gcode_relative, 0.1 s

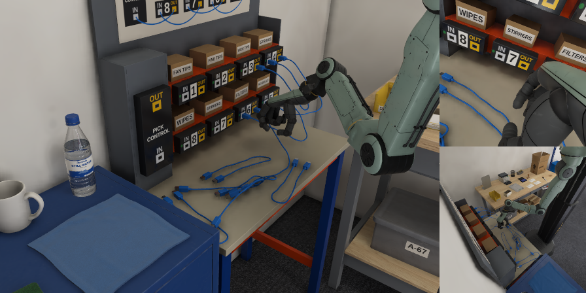R 555 -123 109, -3 32 -95, 100 10 0, 15, tips 22 32 129, 23 80 130, 8 53 89, -14 49 79. Base. Camera -176 830 714, 63 -61 -48, -69 -72 2

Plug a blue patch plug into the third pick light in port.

G91 G1 X-3.3 Y-1.1 Z-0.1 A-0.1 B-0.2 C-4.1 S12.7
